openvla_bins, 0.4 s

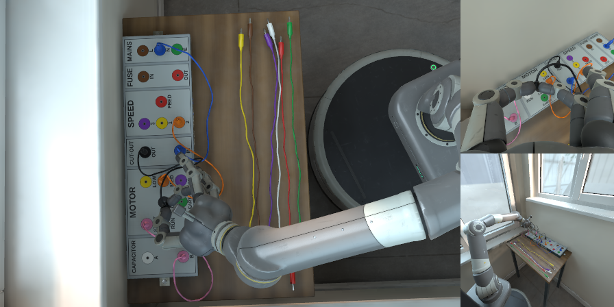R -127 105 1189, -65 -25 72, 52 -84 18, 5, tips 0 -16 158, 30 95 176, 0 12 161, -30 94 176. Base. Camera 1373, -1 -12 -99

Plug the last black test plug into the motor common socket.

112 128 165 162 123 120 0 128 128 128 128 128 128 128 128 128 128 128 128 128 128 128
